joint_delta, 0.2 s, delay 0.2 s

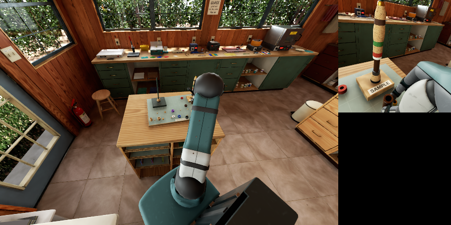R joints 49 34 101 -2 45, 521 -472 114, 50 6 -86, 13 -99 0, 5, tips 15 31 124, 16 58 126, 7 44 64. Torso joints 649. Base. Camera 7 127 723, 58 -39 -71, -56 -83 0

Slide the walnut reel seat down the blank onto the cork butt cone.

R431447465588502495t502514496i502487495m500501499 B500500500
